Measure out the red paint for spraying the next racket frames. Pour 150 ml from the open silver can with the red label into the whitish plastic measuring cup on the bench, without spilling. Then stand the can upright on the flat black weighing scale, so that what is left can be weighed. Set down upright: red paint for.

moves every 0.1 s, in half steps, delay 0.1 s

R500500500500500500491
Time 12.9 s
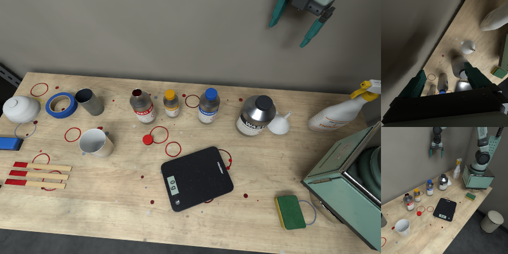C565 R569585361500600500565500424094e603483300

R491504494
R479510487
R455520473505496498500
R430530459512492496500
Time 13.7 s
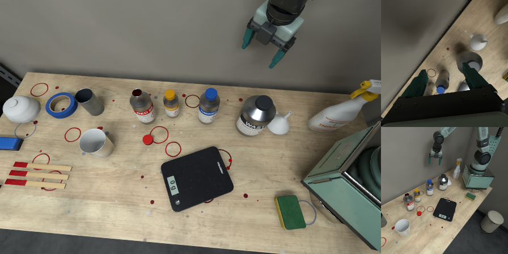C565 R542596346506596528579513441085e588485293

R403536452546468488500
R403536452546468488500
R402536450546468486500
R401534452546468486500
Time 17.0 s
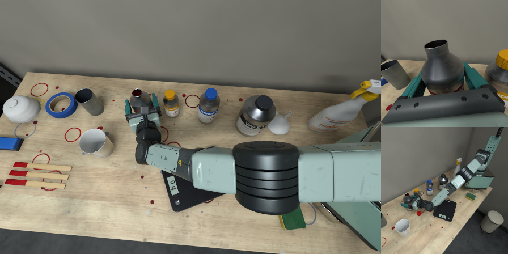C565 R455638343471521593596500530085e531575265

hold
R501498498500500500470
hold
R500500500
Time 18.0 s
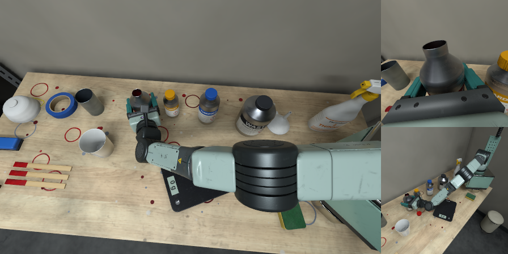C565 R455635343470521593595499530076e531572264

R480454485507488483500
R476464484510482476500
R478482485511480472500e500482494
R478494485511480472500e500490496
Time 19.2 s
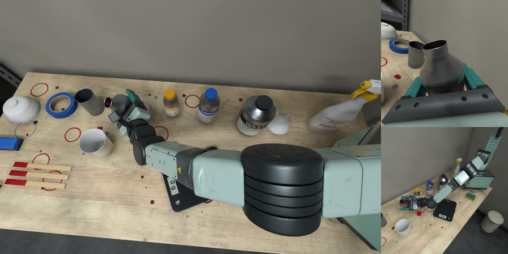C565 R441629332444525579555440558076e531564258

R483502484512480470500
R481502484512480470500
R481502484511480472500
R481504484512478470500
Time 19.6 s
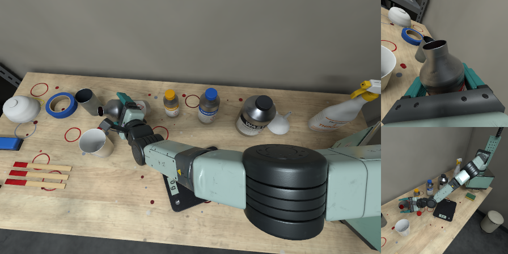C565 R437630329439530574534426558076e531562258

R483506484511478472500
R483506483510482474500
R481506482509484478500
R483508483506490485500
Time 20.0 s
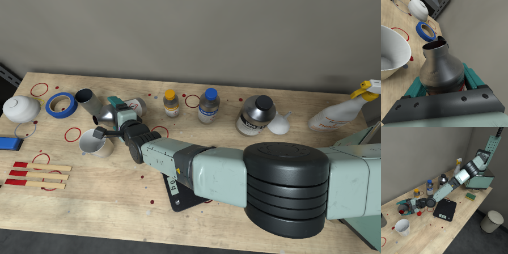C565 R433632325435537567510417555076e531562259

R488508487504494491500
R493504491
hold
R501498498501500498500
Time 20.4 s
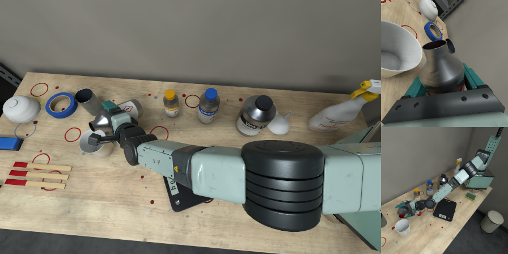C565 R431634323435539565503416554076e531563260

hold
hold
hold
hold
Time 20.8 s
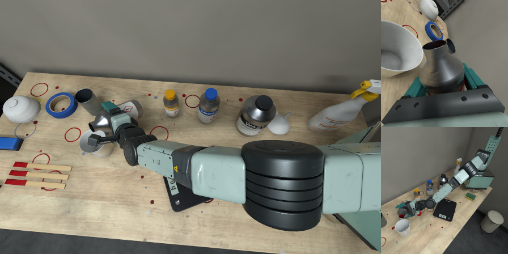C565 R431633323435539565503416554076e531563260

hold
hold
hold
R497492497513500490500
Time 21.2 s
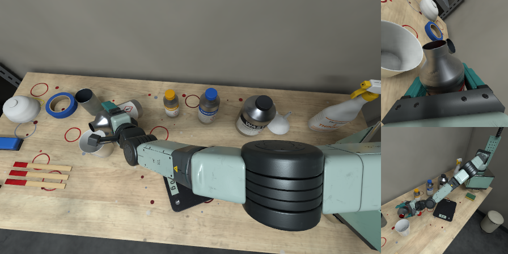C565 R431633323435539565503416554076e531563260

R494484493523500481500
R495484491524500477500
R498486495522500478500
R499490497516500483500
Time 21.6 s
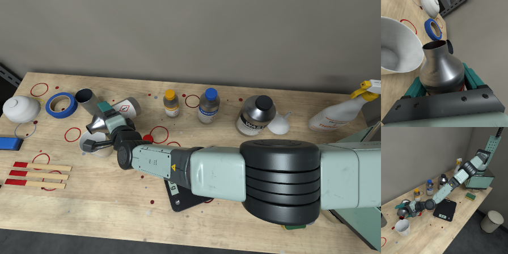C565 R430631322440537571492409541076e531564262

R498492499512500487500
R500496500510500491500
R502496501509500493500
R500496500507500494500
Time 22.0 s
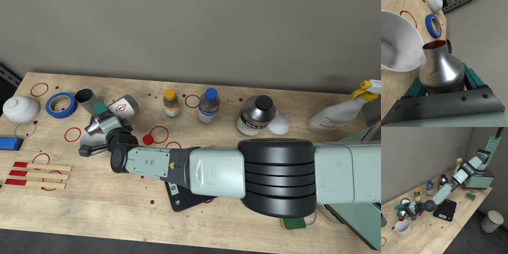C565 R430630322443536574483407532076e531566262

R498496499504500495500
hold
hold
R500496500503500497500
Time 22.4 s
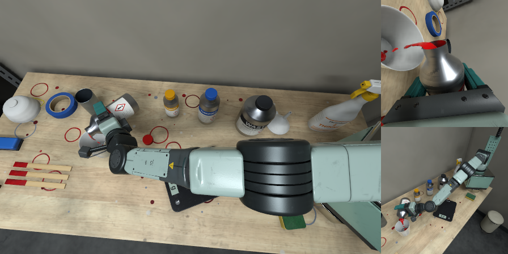C565 R430630322444536575481407531076e531566263

R500496500507500494500
R501496498507500494500
R501496498506500496500
R500498500503500497500
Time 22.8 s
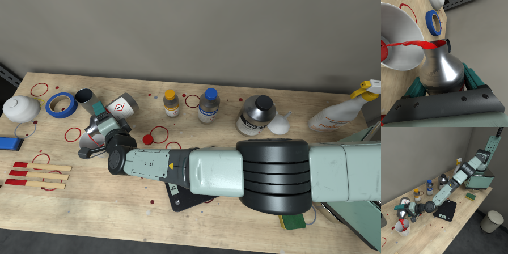C565 R430629321445534576479406527076e531567263

R500498500503500497500
R500496500503500497500
hold
R500498500501500498500
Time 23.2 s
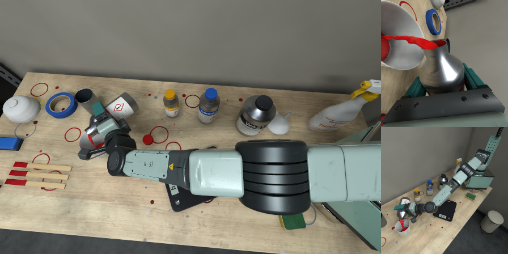C565 R430629321446534577477406525076e531568263

R500498500503500497500
hold
hold
R501496498501498498500
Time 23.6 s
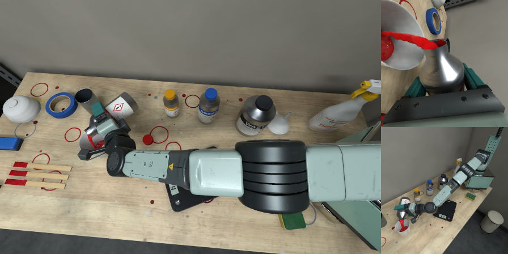C565 R430629322446533577476406524076e531569263

hold
R500498500503500499500
hold
hold
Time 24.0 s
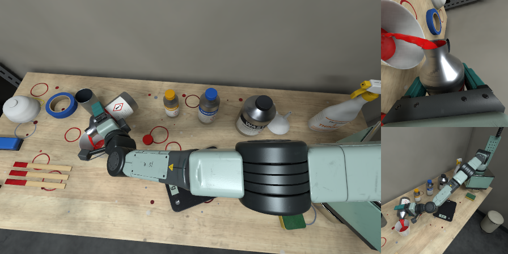C565 R430629321446533577475406523076e531569263

hold
R500496500501500498500
R500496500501500496500
hold
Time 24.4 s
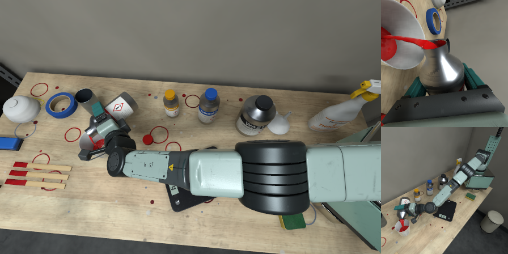C565 R430629322447533578474406522076e531568263

hold
R501500498503500499500
hold
R500498500
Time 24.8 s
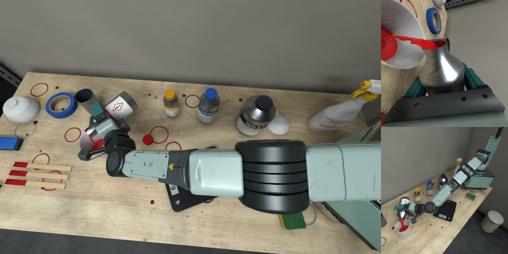C565 R430629321447533578474406522076e531569263

hold
hold
R500498500501500498500
hold
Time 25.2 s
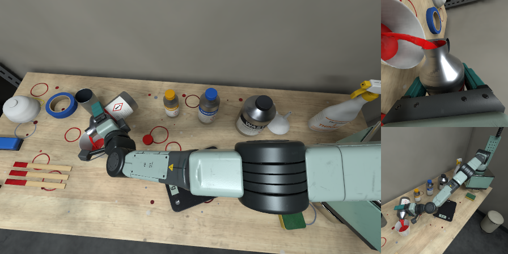C565 R430629322447533578473406521076e531569263

hold
hold
hold
hold
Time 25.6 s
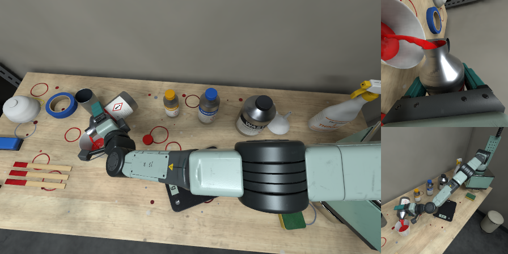C565 R430629322447533578473406521076e531569263

R501498498503500499500
hold
hold
R500496500
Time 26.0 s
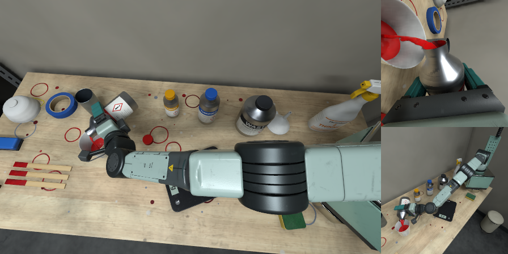C565 R430629321447532578473406520076e531569263

R500496500501500498500
R500498500
hold
hold
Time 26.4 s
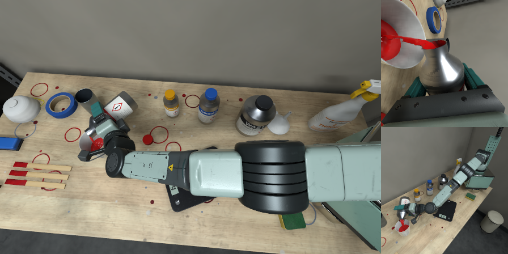C565 R430628321447533578472406520076e531569263

R500498500
hold
hold
R500498500503500499500
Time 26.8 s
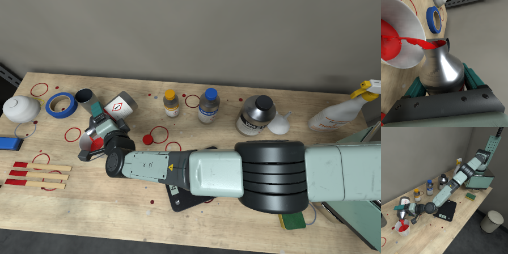C565 R430628321447533578472406520076e531569263

hold
R500498500501500498500
R500496500501500498500
hold
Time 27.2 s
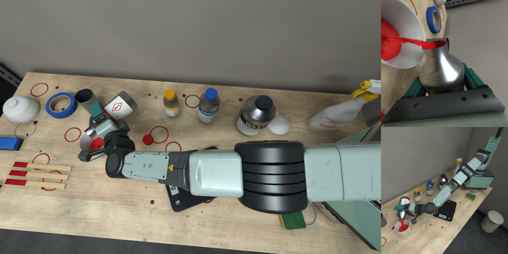C565 R430628322447532579471406519076e531569263

hold
R501502498496500505500
R502506501489500511500
R502506501483500515500
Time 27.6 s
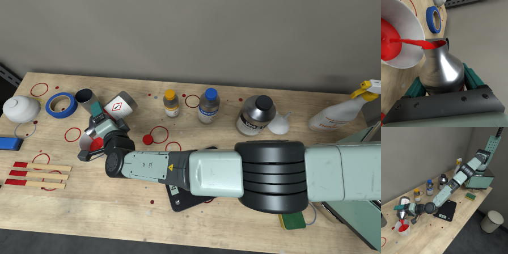C565 R430629322446533578475406523076e531568263

R500504500480500518500
R499504497480500518500
R500506500480500518500
R503508503480500518500
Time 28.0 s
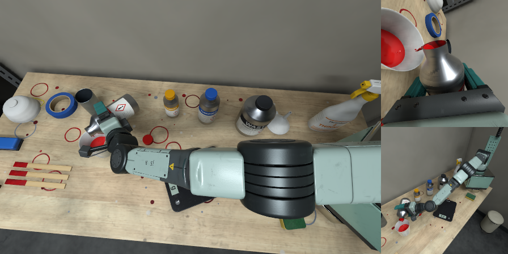C565 R430630321442537573487408536076e531565262

R507510505480500518500
R507512505480500518500
R507514505482500519500e500500494
R506510507489502511500e501502498
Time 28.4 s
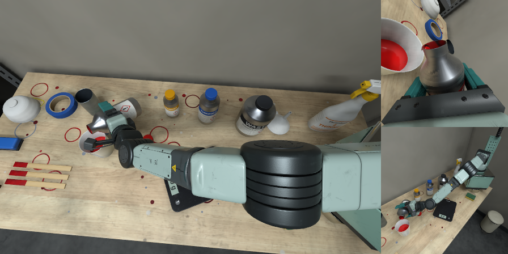C565 R431633323436539566501414552076e531563260

Re501500498
R500496500500500500500
R501498498
hold
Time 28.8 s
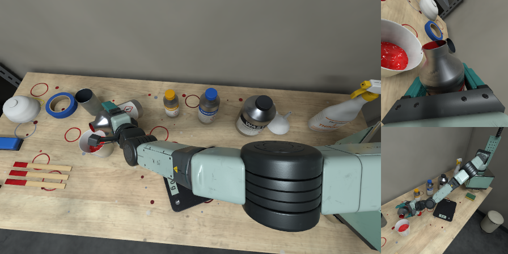C565 R431634323435539565503416554076e531564259

hold
hold
hold
hold
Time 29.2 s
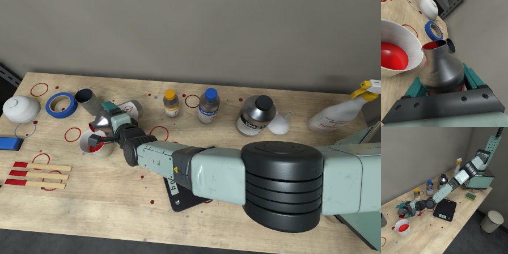C565 R431634323435539565503416553076e531564259

hold
hold
R507486505
R517470507499500502500
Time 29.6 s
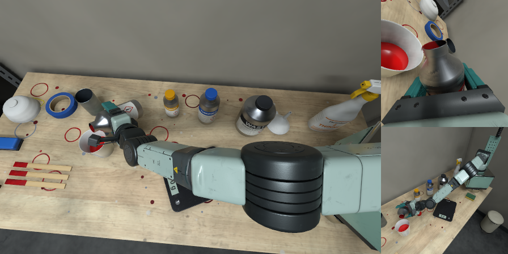C565 R432633323435539565503416553076e531563259

R539454499494504509500e507444460
R563450489491510516500e516424450
R572464475487512521500
R574482465483514526500
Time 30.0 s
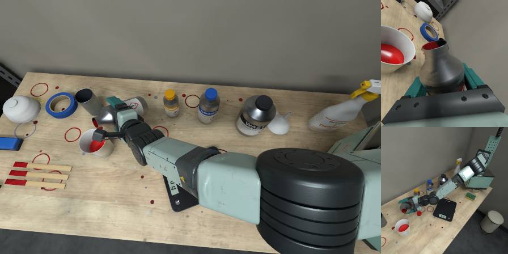C565 R441624322435537566512419557076e534549250

R571494457483516527500
R569498457483516527500
R568498460483516527500
R568498458482516529500
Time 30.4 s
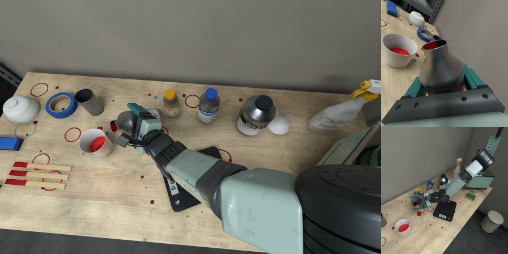C565 R459623312435532568537435566076e538539243

R568498460482516529500
R567500458483514527500
R568498458483516527500
R568498460482516529500
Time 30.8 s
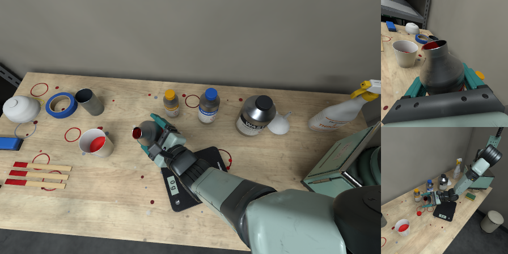C565 R472623304435529570554453569076e542534238

R568500460484516530500
R570500459483516527500
R571498457483516527500
R568498458483516527500e513490479
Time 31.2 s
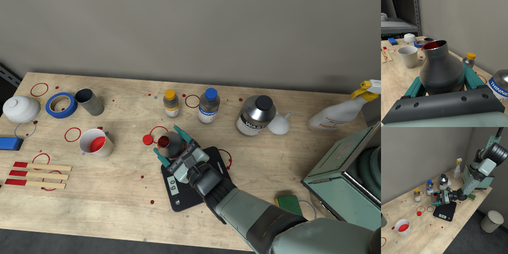C565 R487623295437526574570477567076e545531232

R574504454483514526500
R580508452487514523500
R563526461492510514500
R541542478497504507500
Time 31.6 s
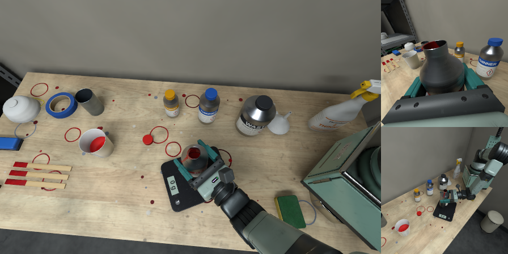C565 R504625284441523577579499561076e548532225

R520542493499502502500
R508536497
R501522498
R498512499
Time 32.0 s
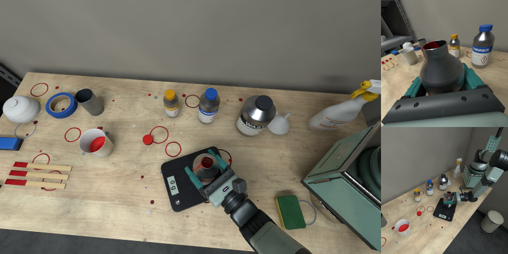C565 R507633283441523577580500561076e546539223

R500506500
hold
hold
R500502500498500499518
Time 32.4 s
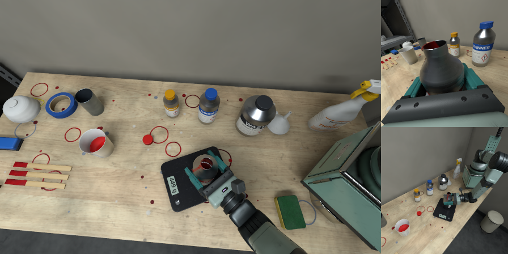C565 R507633283441522578580500561076e546540223

R500504500
hold
hold
hold
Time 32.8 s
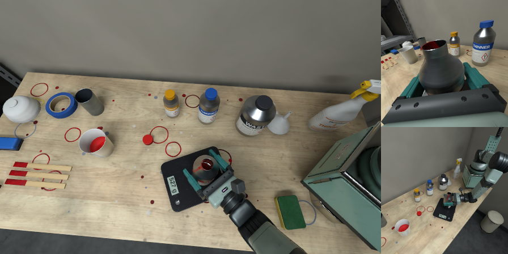C565 R507634283441523577580500561094e546540223

R507498492
R516494481
R528488464
R537484450
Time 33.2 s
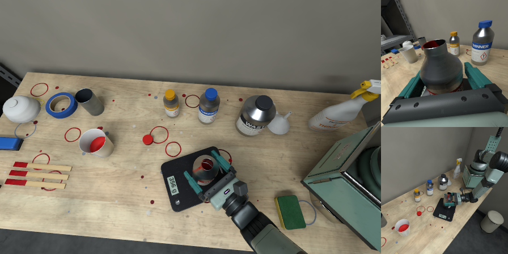C565 R509633280441523577580500561094e548538220

R543480442
R542476444e529474475
R541470445
R535462450
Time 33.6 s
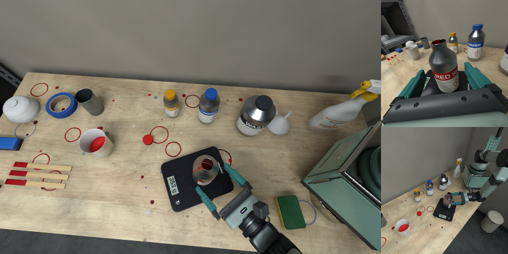C565 R520627266441523577579500561094e555532214

R528466464
R518476477
R510488487
hold
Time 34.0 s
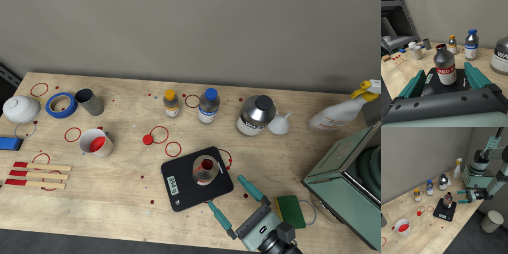C565 R524621260441523577579500561094e560526212

R500498500
hold
R500500500
hold
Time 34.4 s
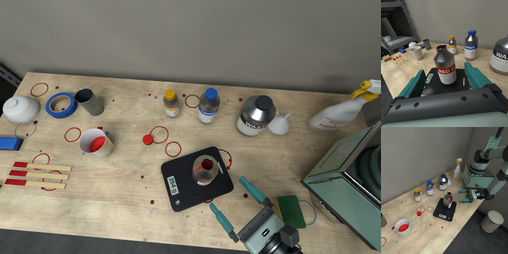C565 R524621260441523577580500561094e560526212

hold
hold
hold
hold
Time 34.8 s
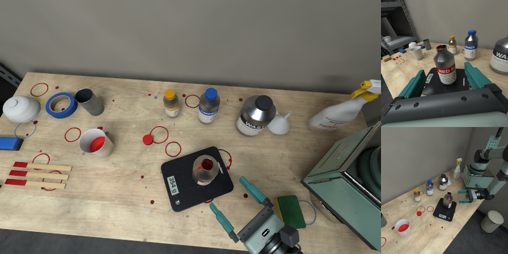C565 R524621260441523577580500561094e560526212

hold
hold
hold
hold
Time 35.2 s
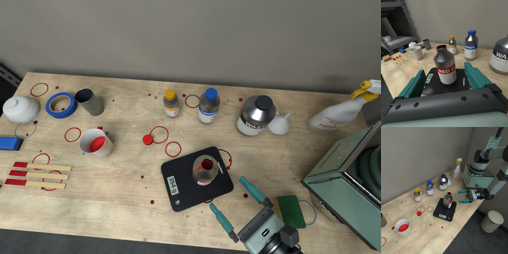C565 R524621260441523577580500561094e560526212

hold
hold
hold
hold
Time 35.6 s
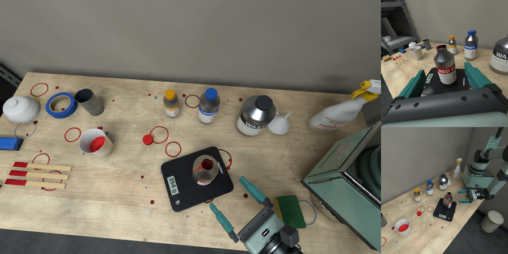C565 R524621260441523577580500561094e560526212

done
